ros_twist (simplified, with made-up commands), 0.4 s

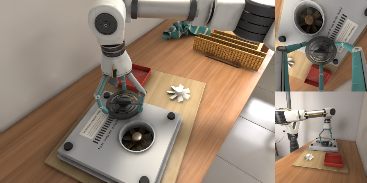R 639 -26 81, -1 0 -100, 95 31 -1, 109, tips 0 -61 199, 51 31 200, -54 31 199. Camera 290 193 553, 54 -44 -72, -67 -74 -6

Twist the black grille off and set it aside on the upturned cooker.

twist: {linear: {x: 0.001, y: -0.001, z: -0.017}, angular: {x: 0.00, y: 0.00, z: 0.00}}
gripper: {position: 0.094}
thumb: {thumb_x: -0.001, thumb_y: -0.057, thumb_z: 0.013}
index: {index_x: 0.065, index_y: 0.041, index_z: 0.026}
middle: {middle_x: -0.066, middle_y: 0.045, middle_z: 0.025}
